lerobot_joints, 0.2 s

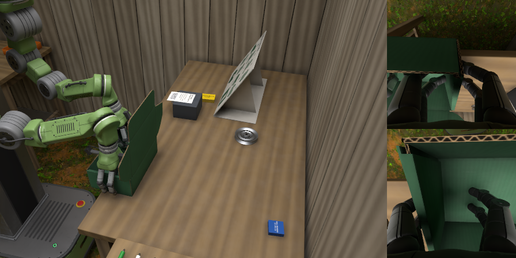R joints -8 -2 69 38 47 -134 -30, 541 -143 800, 0 -5 -100, 5 100 -5, 66, tips 18 -41 147, 18 41 147, -18 42 147, -18 -40 147. L joints -20 -20 70 65 33 -116 -36, 529 59 818, 34 -3 -94, 6 100 -1, 21, tips 18 16 144, 18 -20 145, -18 -17 144, -18 16 144. Torso joints 618. Base. Camera 973 -842 1640, -17 77 -61, 98 22 0
{"right_j1.pos": -8.5, "right_j2.pos": -2.1, "right_j3.pos": 69.3, "right_j4.pos": 38.3, "right_j5.pos": 46.8, "right_j6.pos": -134.3, "right_j7.pos": -29.8, "right_grip.pos": 52, "right_thumb_x.pos": 18.3, "right_thumb_y.pos": -40.5, "right_thumb_z.pos": 146.6, "right_index_x.pos": 18.4, "right_index_y.pos": 41.2, "right_index_z.pos": 146.8, "right_middle_x.pos": -18.4, "right_middle_y.pos": 42.0, "right_middle_z.pos": 146.8, "right_ring_x.pos": -18.4, "right_ring_y.pos": -40.1, "right_ring_z.pos": 146.9, "left_j1.pos": -19.8, "left_j2.pos": -20.3, "left_j3.pos": 69.5, "left_j4.pos": 64.7, "left_j5.pos": 33.4, "left_j6.pos": -115.8, "left_j7.pos": -36.4, "left_grip.pos": 16, "left_thumb_x.pos": 18.4, "left_thumb_y.pos": 16.1, "left_thumb_z.pos": 144.2, "left_index_x.pos": 18.4, "left_index_y.pos": -20.5, "left_index_z.pos": 145.0, "left_middle_x.pos": -18.4, "left_middle_y.pos": -16.7, "left_middle_z.pos": 144.4, "left_ring_x.pos": -18.4, "left_ring_y.pos": 16.1, "left_ring_z.pos": 144.4, "t1.pos": 617.6, "forward.pos": 0.0, "left.pos": 0.0, "turn_left.pos": 0.0}

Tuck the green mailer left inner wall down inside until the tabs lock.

{"right_j1.pos": -9.1, "right_j2.pos": -1.8, "right_j3.pos": 68.0, "right_j4.pos": 38.3, "right_j5.pos": 44.9, "right_j6.pos": -133.5, "right_j7.pos": -29.7, "right_grip.pos": 56, "right_thumb_x.pos": 18.3, "right_thumb_y.pos": -40.7, "right_thumb_z.pos": 146.6, "right_index_x.pos": 18.4, "right_index_y.pos": 46.1, "right_index_z.pos": 147.5, "right_middle_x.pos": -18.4, "right_middle_y.pos": 37.6, "right_middle_z.pos": 147.0, "right_ring_x.pos": -18.4, "right_ring_y.pos": -40.3, "right_ring_z.pos": 147.0, "left_j1.pos": -19.3, "left_j2.pos": -20.6, "left_j3.pos": 68.4, "left_j4.pos": 65.0, "left_j5.pos": 32.4, "left_j6.pos": -114.6, "left_j7.pos": -37.6, "left_grip.pos": 4, "left_thumb_x.pos": 18.4, "left_thumb_y.pos": 7.4, "left_thumb_z.pos": 141.2, "left_index_x.pos": 18.4, "left_index_y.pos": 1.0, "left_index_z.pos": 137.5, "left_middle_x.pos": -18.4, "left_middle_y.pos": 3.8, "left_middle_z.pos": 135.9, "left_ring_x.pos": -18.4, "left_ring_y.pos": -1.4, "left_ring_z.pos": 136.9, "t1.pos": 616.7, "forward.pos": 0.0, "left.pos": 0.1, "turn_left.pos": 0.0}
